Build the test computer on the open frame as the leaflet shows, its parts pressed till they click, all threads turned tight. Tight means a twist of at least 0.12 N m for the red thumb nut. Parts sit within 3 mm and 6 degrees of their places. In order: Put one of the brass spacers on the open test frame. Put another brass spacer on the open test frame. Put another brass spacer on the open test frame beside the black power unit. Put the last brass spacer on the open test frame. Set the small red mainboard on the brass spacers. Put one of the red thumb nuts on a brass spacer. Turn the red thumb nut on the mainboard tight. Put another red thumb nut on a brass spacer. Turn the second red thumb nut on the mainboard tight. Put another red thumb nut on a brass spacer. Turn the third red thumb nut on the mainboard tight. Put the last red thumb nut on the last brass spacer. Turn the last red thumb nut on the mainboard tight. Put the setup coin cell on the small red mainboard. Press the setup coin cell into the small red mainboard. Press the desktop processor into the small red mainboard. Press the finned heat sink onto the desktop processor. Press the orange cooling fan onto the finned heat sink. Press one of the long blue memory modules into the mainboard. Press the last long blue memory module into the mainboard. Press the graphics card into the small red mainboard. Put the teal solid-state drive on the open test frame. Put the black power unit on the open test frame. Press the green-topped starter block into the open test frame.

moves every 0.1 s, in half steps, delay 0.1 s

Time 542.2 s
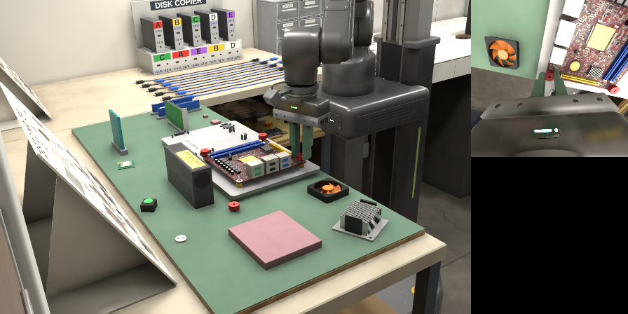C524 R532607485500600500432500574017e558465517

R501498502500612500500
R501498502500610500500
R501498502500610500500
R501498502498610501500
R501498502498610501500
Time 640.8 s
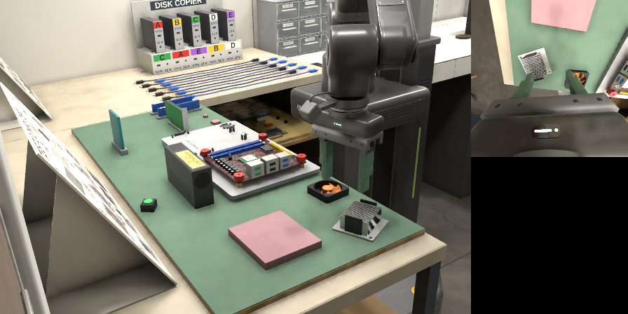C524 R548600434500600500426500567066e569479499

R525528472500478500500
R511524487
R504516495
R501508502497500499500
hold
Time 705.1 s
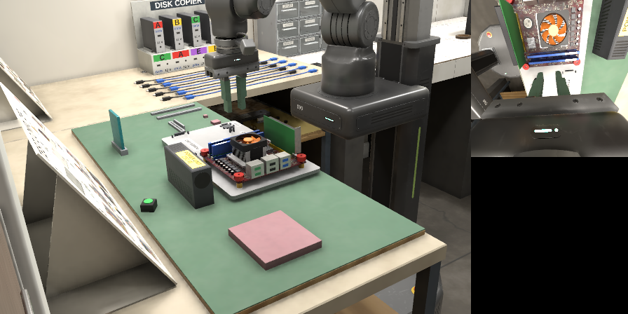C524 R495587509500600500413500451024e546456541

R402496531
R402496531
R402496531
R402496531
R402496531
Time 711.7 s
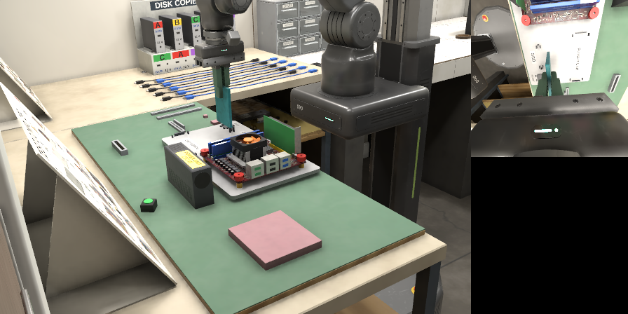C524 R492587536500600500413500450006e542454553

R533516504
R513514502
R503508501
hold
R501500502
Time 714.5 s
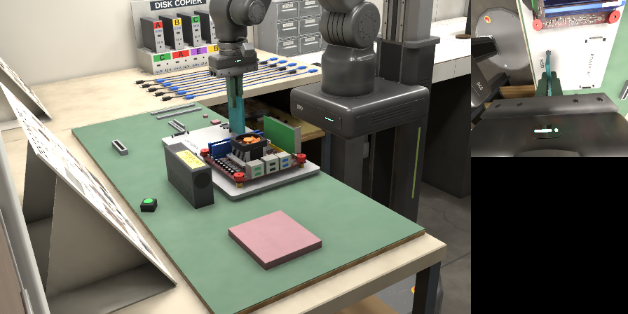C524 R497594536500600500413500450006e541455550

R500506500
hold
hold
R501504502500502500512
hold
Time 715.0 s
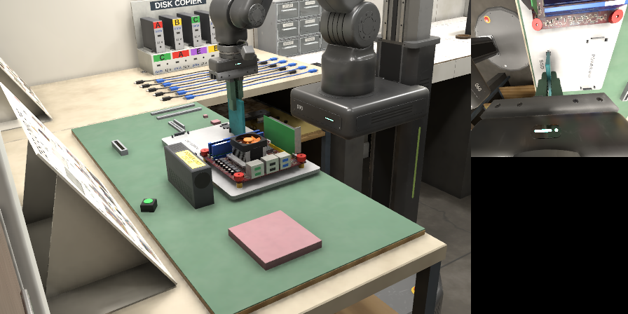C524 R497595536500600500413500450006e540455549

hold
hold
hold
R502498499
hold
hold
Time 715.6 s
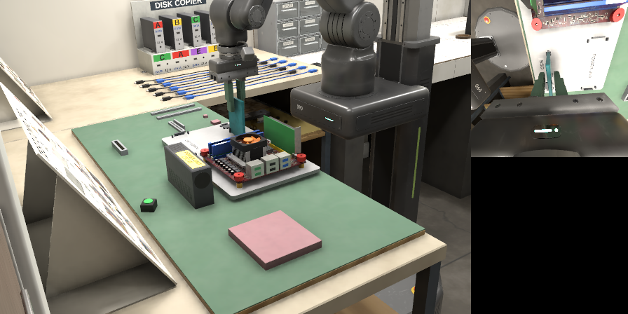C524 R498596536500600500413500451018e539456548

hold
hold
hold
hold
hold
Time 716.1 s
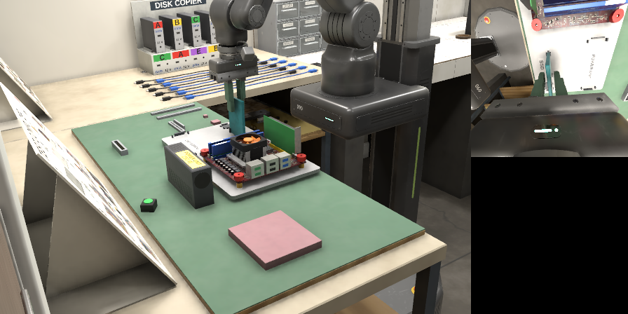C524 R498596536500600500413500451018e539456548

R501498502
R501488502
R501476502
R500462500
R501454497
R496456484
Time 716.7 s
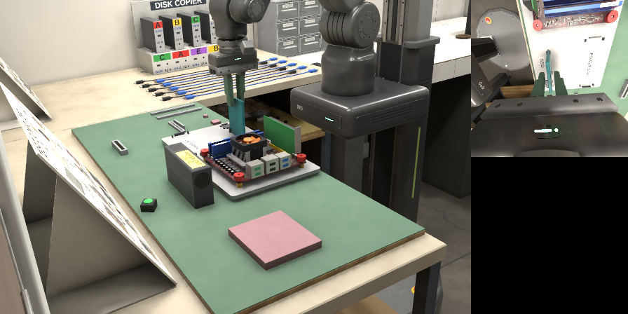C524 R497591536500600500413500451018e543453551

R488464468
R479478443
R471490422500500500539
R467500410
R466506409500502500500
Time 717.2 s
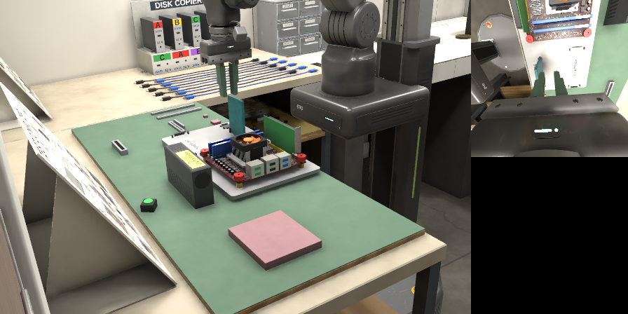C524 R493583524500600500413500451018e546453550

R465510407
R465510407498502501500
R466510409
R466510409
R466510409
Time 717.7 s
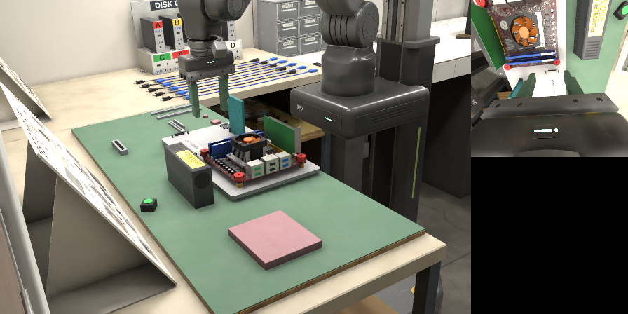C524 R483586499500600500412500452057e538461535

R467510410498502501500
R470512420
R475514432
R481518446
R487520461
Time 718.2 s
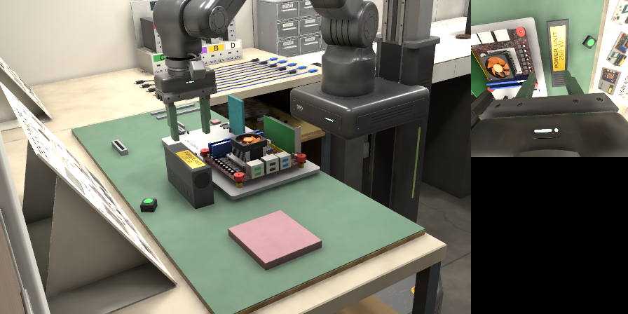C524 R474589476500600500412500453057e531472521

R494518481
R497514495
hold
hold
hold
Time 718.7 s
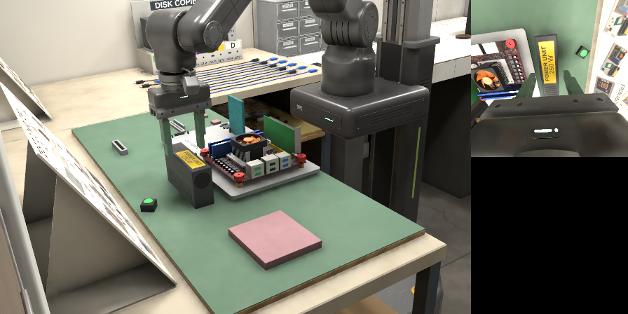C524 R472594470500600500412500453057e529477516

R501500502
hold
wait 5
R500496504
hold
hold
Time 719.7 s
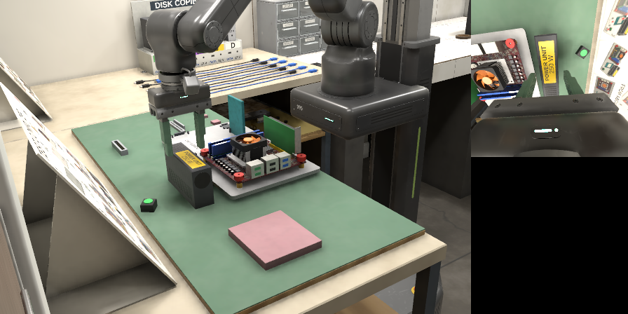C524 R472594470500600500412500453057e529477516

hold
R501508502
R501516502
R501524502
R501528502
R501530502
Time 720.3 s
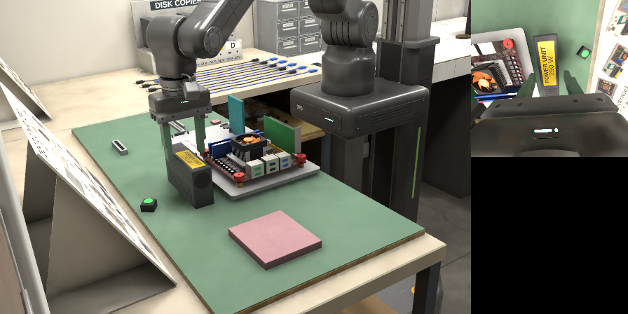C524 R472597470500600500412500453057e528478515

R501528502
R502520503
R501510502
R501502502
hold
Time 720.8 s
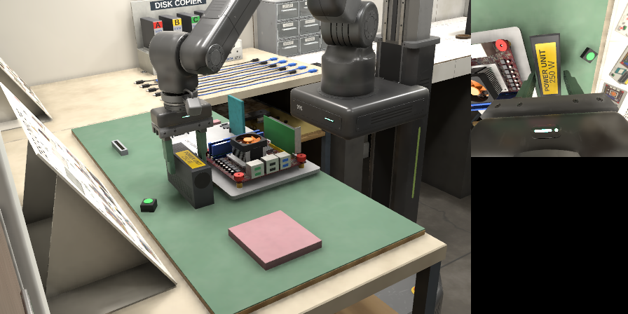C524 R472604470500600500412500453057e526482513

R501498502500502500460
R501498502500502500460
R501498502500500500460
hold
R501498502500500500460
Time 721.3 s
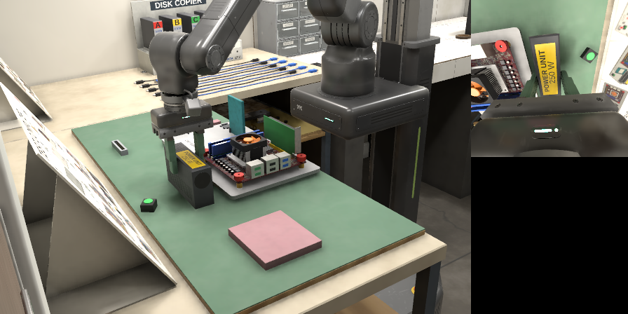C524 R472604470500600500411500454040e526482512

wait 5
R501486502
R502472503
R500446507500504500500
R500424512500510500500
R499422522498522501500
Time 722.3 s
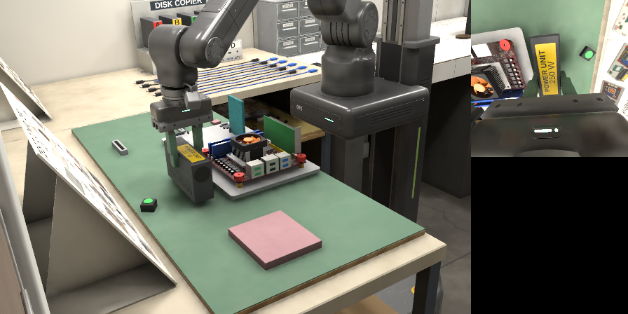C524 R473599471500600500411500455040e527479515

R498434533498534501500
R499450542500548500500
R498464545500560500500
R496476546500566500500
R498484545500566500500
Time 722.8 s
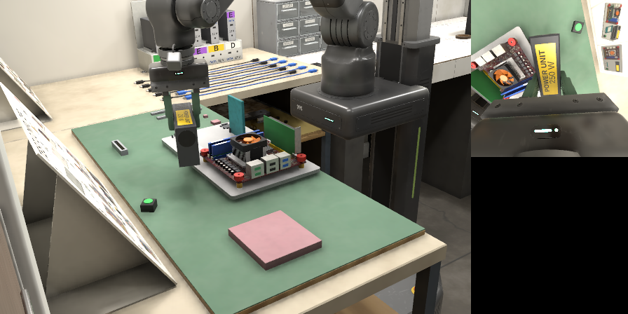C524 R472584479500600500400500491040e531469524

R499490542500566500500
R498492540500568500500
R499492538500568500500
R500494539500566500500
R500494539500566500500
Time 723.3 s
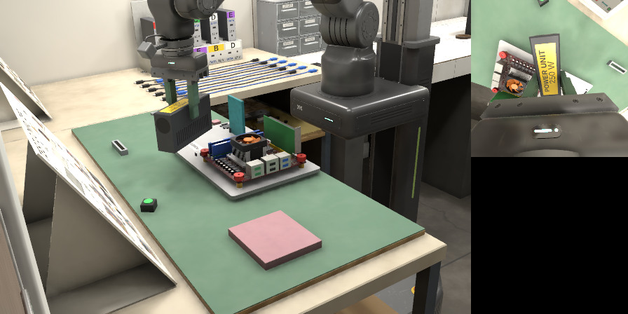C524 R471582490500600500415500552040e532466531

R500492537500568500500
R499492535500568500500
R499494538500566500500
R499494538500566500500
R499494538500568500500
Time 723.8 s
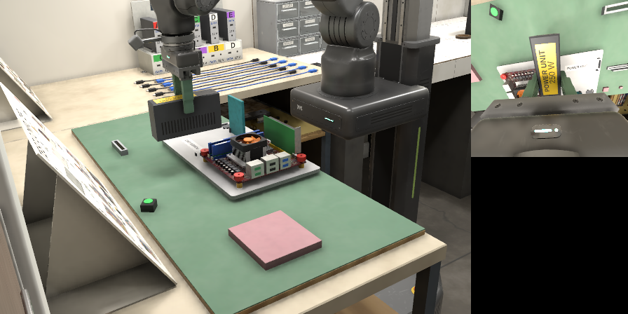C524 R470582500500600500463500593040e532463536

R499492535500568500500
R500494537500566500500
R500494539500566500500
R498494540500568500500
R499496542500568500500
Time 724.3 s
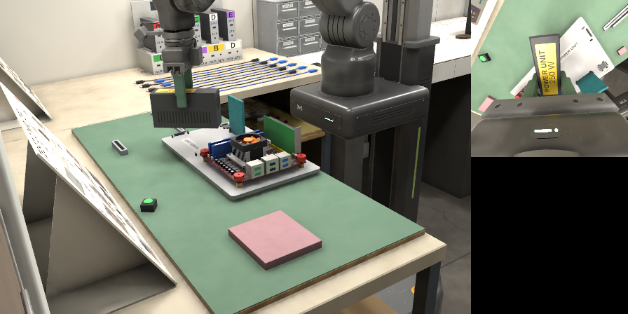C524 R470581510500600500526500597040e532461541

R500500544500566500500
R500508544501562502500
R499514542501556502500
R499528538500546500500
R498540533500536500500
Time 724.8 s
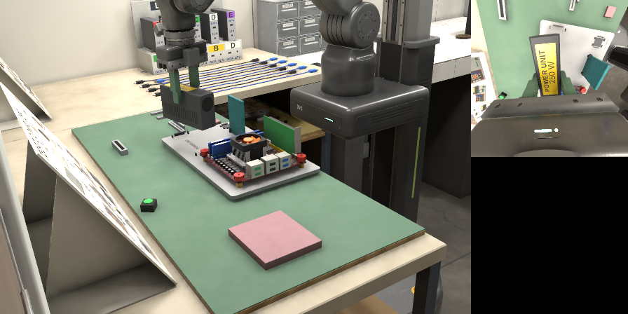C524 R469584521500600500576500565040e531460545

R500544521500522500500
R502540511500510500500
R502530503
R503516501
R503504501
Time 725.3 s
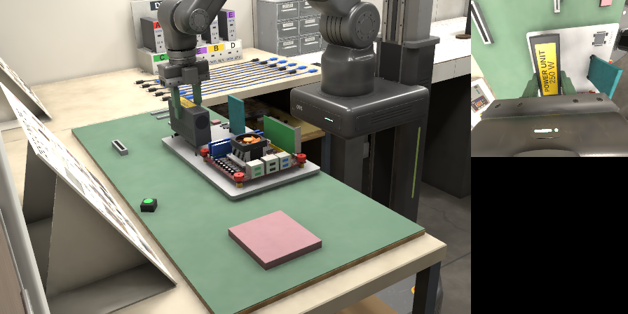C524 R469595526500600500587500549040e524464543

hold
hold
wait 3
R502500499500502500500
R503504498
R502506499
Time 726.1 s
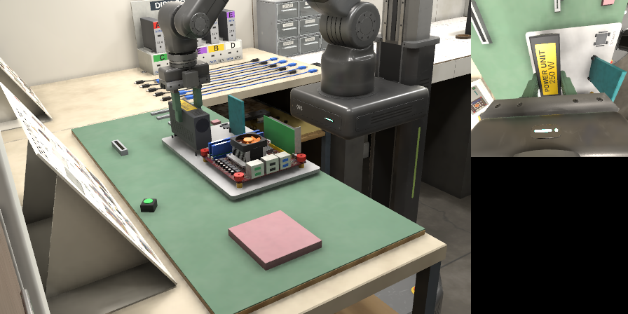C524 R469597526500600500587500549040e523465542

R503506501
R501506502
R503506501
R503504501
R501502502
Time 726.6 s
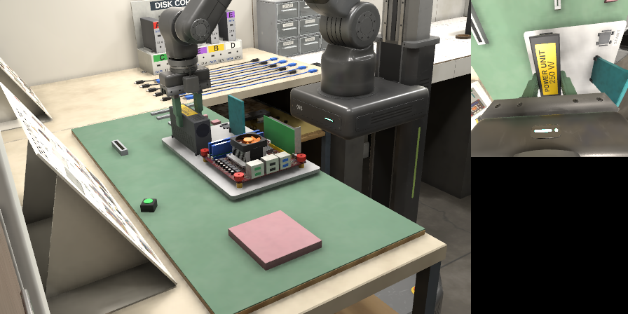C524 R469600526500600500587500549040e522467541

R501500502
hold
hold
R501504502500500500510
hold
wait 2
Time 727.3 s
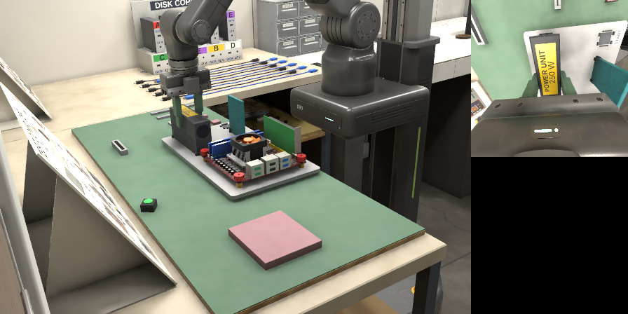C524 R469600526500600500587500549047e521467541

R503498501
hold
hold
hold
R500488500
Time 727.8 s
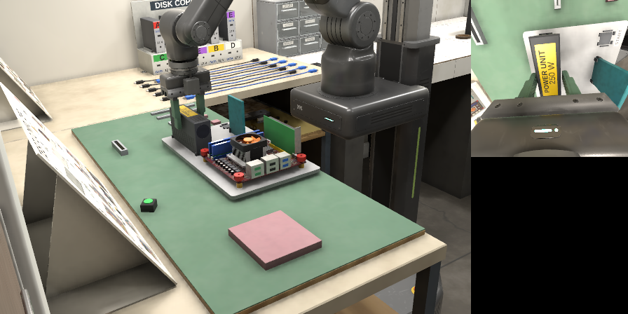C524 R469601526500600500587500549050e521467541

R500472500
R502454499
R502444496
R499446482500496500500
R494460465500490500500
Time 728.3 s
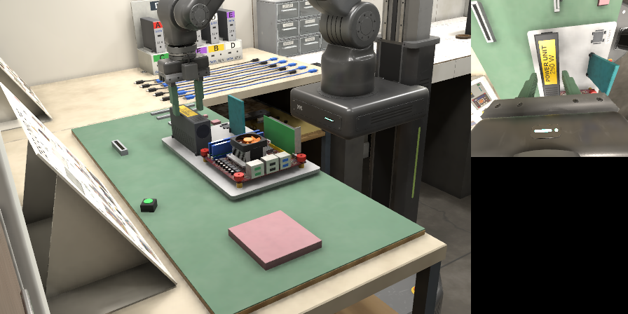C524 R469591525500600500587500549050e526463544

R488480438500480500500
R483494418500472500492
R482506409500468500500
R483514410500464500500
R484518415498464501500
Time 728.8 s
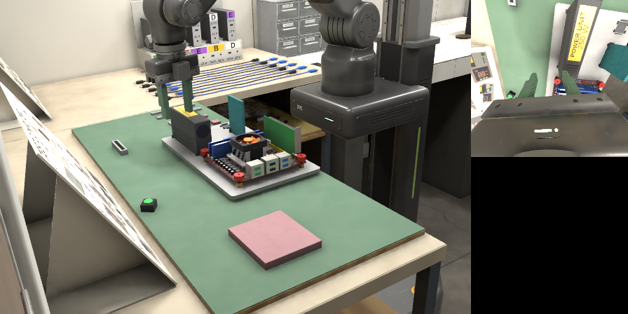C524 R465588505500600501573499568048e527466537

R484516419498464501500
R485516421500464500500
R485516421500464500500
R485516421498464501500
R484516419498464501500
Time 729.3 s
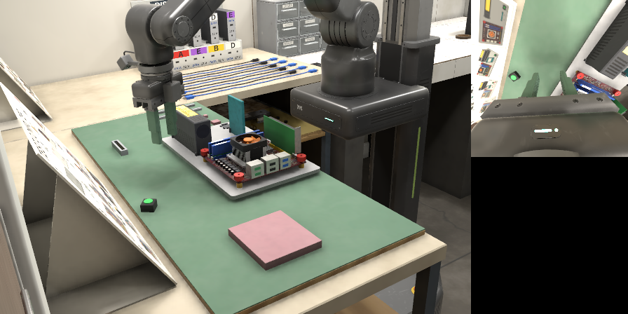C524 R460593483500600501546499589042e522476523

R483522413497464499500
R482526411499466498500
R484534419500470500500
R486540432498478501500
R489542453498486501500
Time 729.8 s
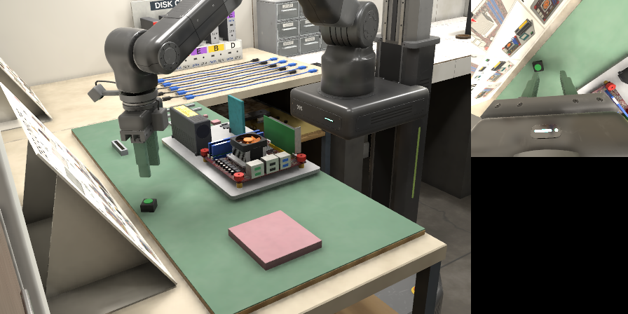C524 R455601460500600501516499599042e518491509

R494538473498492501500
R498530489
R501518497
R501506502
hold
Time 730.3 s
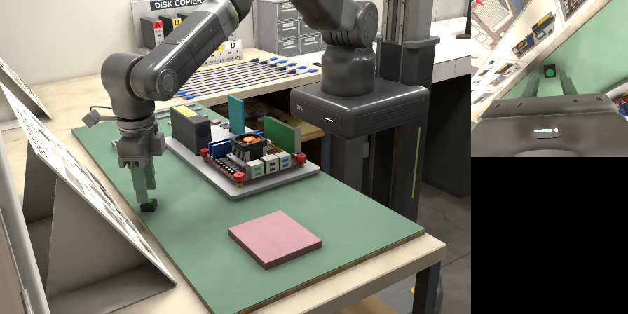C524 R454609454500600500511500599042e515501503

hold
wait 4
R500508504
R500518504
R502524503
R501520502
